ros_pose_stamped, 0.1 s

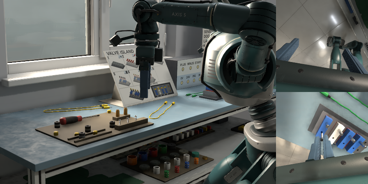R 34 -695 127, 0 0 -100, 4 -100 0, 8. L 348 370 259, 0 0 -100, 0 -100 0, 110. Base. Camera 287 1441 475, 7 -98 -21, -100 -8 1
right_pose: {position: {x: 0.0344, y: -0.6948, z: 0.1266}, orientation: {x: 1.000, y: 0.021, z: 0.002, w: 0.000}}
right_gripper: {position: 0.0078}
left_pose: {position: {x: 0.3476, y: 0.3699, z: 0.2588}, orientation: {x: -1.000, y: -0.001, z: 0.000, w: 0.000}}
left_gripper: {position: 0.1100}
base: {forward: 0.0000, left: 0.0000, turn_left: 0.000}

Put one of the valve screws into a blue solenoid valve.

right_pose: {position: {x: 0.0343, y: -0.6938, z: 0.1231}, orientation: {x: 1.000, y: 0.021, z: 0.002, w: 0.000}}
right_gripper: {position: 0.0000}
